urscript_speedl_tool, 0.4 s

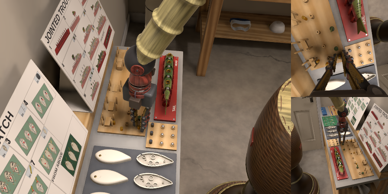R 0 818 595, 1 100 0, 94 0 -35, 17. Base. Camera 852, 2 76 65, 100 -2 0

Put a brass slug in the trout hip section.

speedl(in_tool([0.000, 0.000, 0.000, 0.00, 0.00, 0.00]), a=5)
rq_move(255)
set_base([0.000, 0.000, 0.000])
